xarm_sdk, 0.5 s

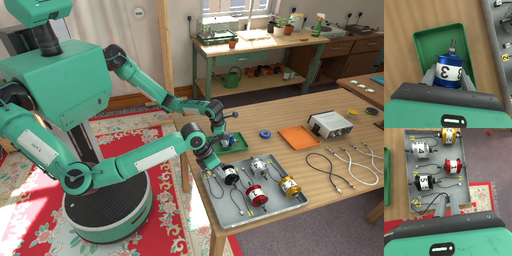R 779 80 168, 45 23 -86, 75 -62 23, 11. L 662 383 34, 32 13 -94, 37 -93 -1, 56. Camera 960 -395 806, -42 64 -64, 84 54 -1
right.set_servo_cartesian([779.2, 80.2, 168.0, 165.2, -26.8, 57.3])
right.set_gripper_position(88)
left.set_servo_cartesian([662.1, 383.1, 33.8, -179.6, -20.2, 21.9])
left.set_gripper_position(436)

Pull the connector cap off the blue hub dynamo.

right.set_servo_cartesian([835.0, 56.0, 72.2, 165.1, -27.4, 55.3])
right.set_gripper_position(0)
left.set_servo_cartesian([661.9, 383.3, 32.9, -179.8, -20.0, 21.9])
left.set_gripper_position(359)
